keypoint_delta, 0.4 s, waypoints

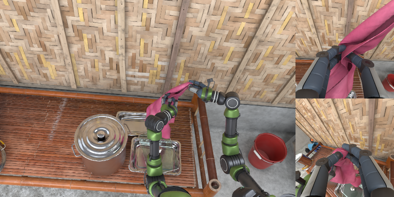R 311 1062 901, -55 31 77, 83 25 50, 0, tips 0 -2 144, 12 2 147, -12 3 147. L 209 1167 887, 10 23 97, 100 0 -10, 0, tips 0 5 146, 12 -5 147, -12 -4 148. Camera 1783, 6 80 60, 100 -7 0

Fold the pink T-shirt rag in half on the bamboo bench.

R556575468498477505496485502t500526483i500476485m500476485 L531458498479498503478498499t500470480i500525486m500526485
